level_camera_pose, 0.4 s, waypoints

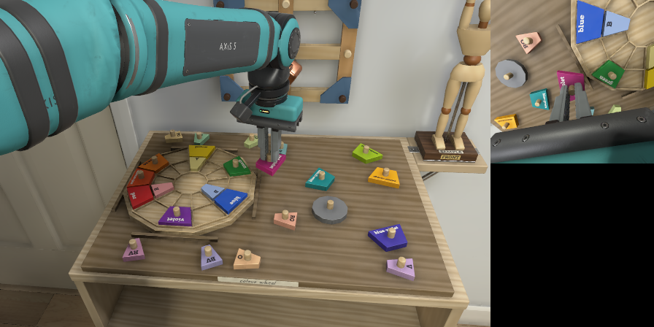R 30 445 624, 0 100 0, -92 0 38, 11. Camera 541, -2 60 80, 100 4 0
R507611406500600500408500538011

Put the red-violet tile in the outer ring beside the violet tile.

R486610398501600500450500586000
